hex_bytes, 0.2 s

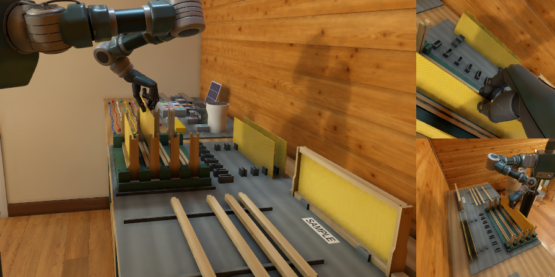R -199 247 1320, 9 100 1, 96 -9 27, 0, tips 15 38 124, 24 52 125, 7 52 125, -10 43 56, -22 42 51. Base. Camera 1323, 1 25 97, 100 -3 0

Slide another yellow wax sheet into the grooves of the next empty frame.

8077E58C4800800800FFF800800800800800800800800800800800800800800800800800800
